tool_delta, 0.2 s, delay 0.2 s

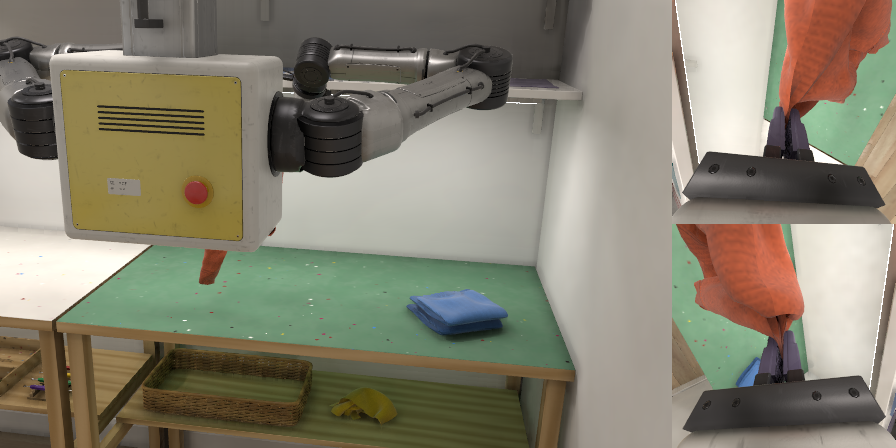R -69 208 1471, -17 74 65, 11 -64 76, 4. L -278 207 1502, 35 74 58, -11 64 -76, 4. Base. Camera 1456, 1 29 96, 100 -3 0

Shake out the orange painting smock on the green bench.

R500500500500500500501 L499500500500500500496 B500500500
